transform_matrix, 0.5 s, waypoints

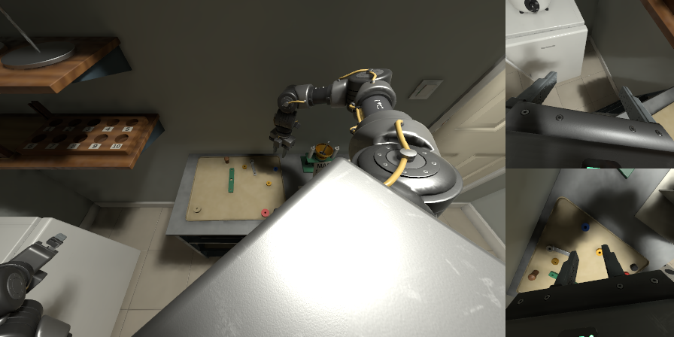R 444 -512 180, 0 -1 -100, -99 -15 0, 42. L 512 324 338, 69 21 -69, 29 -96 0, 110. Base. Head -41 54. Camera 106 -48 810, 45 -38 -81, -65 -76 0
right matrix: 0.154 -0.988 0.001 0.444 -0.988 -0.154 -0.007 -0.512 0.007 0.000 -1.000 0.180; gripper: 0.042
left matrix: 0.665 0.294 0.687 0.512 0.201 -0.956 0.214 0.324 0.719 -0.004 -0.695 0.338; gripper: 0.110
base: 0.000 0.000 0.000
head: -0.708 0.939

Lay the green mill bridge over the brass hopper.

right matrix: 0.463 -0.886 0.002 0.500 -0.886 -0.463 -0.005 -0.413 0.006 0.001 -1.000 0.123; gripper: 0.043
left matrix: 0.663 0.302 0.685 0.512 0.207 -0.953 0.220 0.324 0.720 -0.004 -0.694 0.337
